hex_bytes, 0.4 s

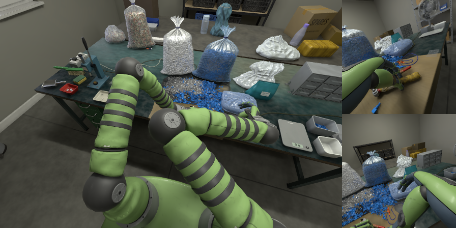R 339 577 455, -36 72 60, 78 -13 62, 100, tips 15 -16 143, 23 98 144, 6 98 143. L 165 821 575, 32 95 0, -81 27 -53, 20, tips 18 -50 145, 25 -85 146, 6 -85 146. Camera 837, 0 79 61, 100 0 0

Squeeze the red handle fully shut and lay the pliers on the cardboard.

8008008008008008002748008008008008008008008008008008018008008008009FE7EE8457FE8008027F08007EA801
